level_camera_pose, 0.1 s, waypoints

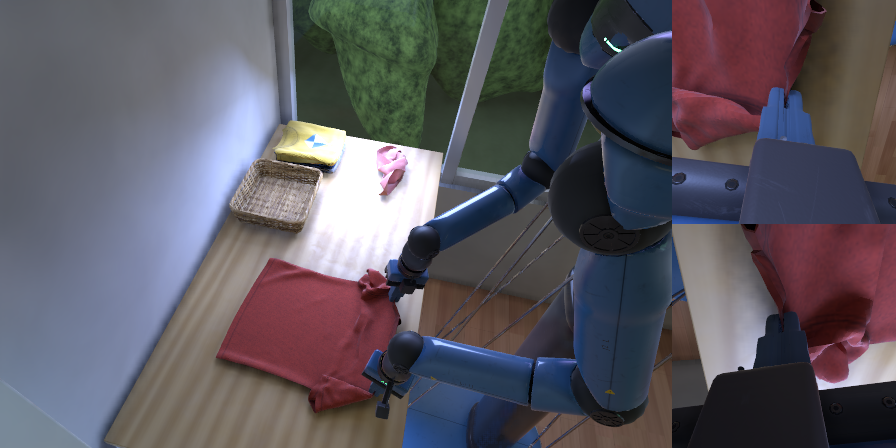R 182 1000 636, -18 98 0, -98 -18 -1, 2. L 120 1001 393, -16 98 9, 86 18 -47, 3. Base. Camera 1036, 2 75 66, 100 -3 0
R545750409482598500402482499002 L530750348484598509586518453003 B500500500

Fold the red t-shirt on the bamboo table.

R546751409483598500402483500000 L531751348484598509586518452000
